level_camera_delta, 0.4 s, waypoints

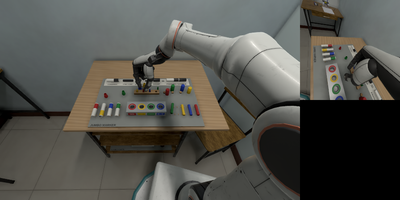R -36 459 465, -8 98 -18, -74 7 67, 8, tips 22 45 177, 22 86 178, 9 62 105, -14 57 94, -30 55 85. Camera 1435, 0 78 63, 100 0 0

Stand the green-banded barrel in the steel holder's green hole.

R441532496496465507492t501515496i502485495m500500494r500501495l500501495
